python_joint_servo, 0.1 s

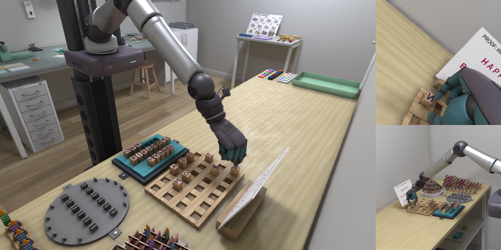R joints 11 71 11 57 -8 17 -6, 780 -43 68, -1 0 -100, 100 4 -1, 14, tips 14 26 124, 15 67 125, 7 43 74, -10 40 66, -22 39 59. Torso joints 752. Camera 1024 -537 503, -55 66 -51, 76 65 2
arm.servo_j([0.193, 1.231, 0.188, 0.987, -0.138, 0.304, -0.105])
arm.gripper.move(0.014)
arm.move_thumb(0.014, 0.026, 0.124)
arm.move_index(0.015, 0.067, 0.125)
arm.move_middle(0.007, 0.043, 0.074)
arm.move_ring(-0.010, 0.040, 0.066)
arm.move_little(-0.022, 0.039, 0.059)
torso.move(0.752)

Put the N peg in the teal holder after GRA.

arm.servo_j([0.166, 1.308, 0.179, 0.875, -0.137, 0.330, -0.097])
arm.move_little(-0.021, 0.039, 0.059)
